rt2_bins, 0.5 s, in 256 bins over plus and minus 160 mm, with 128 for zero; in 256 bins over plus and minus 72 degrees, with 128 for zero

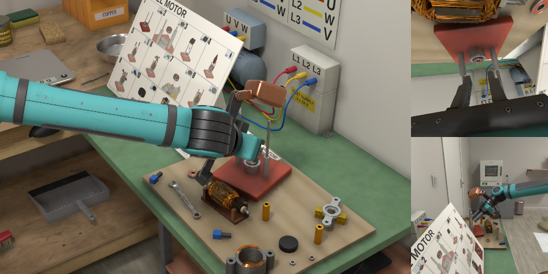R 680 -38 106, 63 45 -63, -58 81 0, 31. Camera 175 -961 853, 33 76 -56, 92 -40 0

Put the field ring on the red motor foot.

0 94 59 132 128 127 115 89
